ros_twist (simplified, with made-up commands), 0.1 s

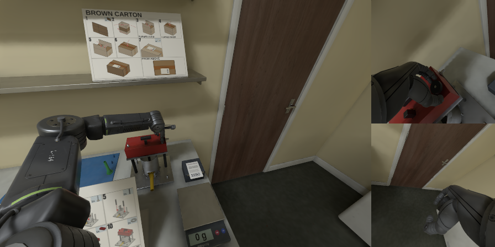R 493 -269 434, 0 0 -100, 100 0 0, 17, tips 14 19 90, 14 60 91, 5 37 63, -9 34 55, -18 33 50. L 565 450 254, -2 -1 -100, -79 -61 2, 37, tips 13 -15 104, 20 -65 105, 5 -65 105, -8 -34 55, -18 -33 49. Base. Head 30 31. Camera 131 45 713, 74 43 -52, 50 -87 0

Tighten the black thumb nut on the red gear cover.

right_twist: {linear: {x: 0.005, y: -0.003, z: -0.003}, angular: {x: 0.00, y: 0.00, z: 0.00}}
right_gripper: {position: 0.016}
right_thumb: {thumb_x: 0.000, thumb_y: 0.000, thumb_z: 0.000}
right_index: {index_x: 0.000, index_y: 0.000, index_z: 0.000}
right_middle: {middle_x: 0.000, middle_y: 0.000, middle_z: 0.000}
right_ring: {ring_x: 0.000, ring_y: 0.000, ring_z: 0.000}
right_little: {little_x: 0.000, little_y: 0.000, little_z: 0.000}
left_twist: {linear: {x: 0.004, y: -0.002, z: -0.003}, angular: {x: 0.04, y: -0.07, z: 0.14}}
left_gripper: {position: 0.031}
left_thumb: {thumb_x: -0.003, thumb_y: -0.038, thumb_z: 0.000}
left_index: {index_x: -0.001, index_y: 0.058, index_z: -0.001}
left_middle: {middle_x: 0.000, middle_y: 0.060, middle_z: -0.001}
left_ring: {ring_x: 0.000, ring_y: 0.000, ring_z: 0.000}
left_little: {little_x: 0.000, little_y: 0.000, little_z: 0.000}
cmd_vel: {linear: {x: 0.000, y: 0.000}, angular: {z: 0.00}}
head: {pan: 0.00, tilt: 0.00}
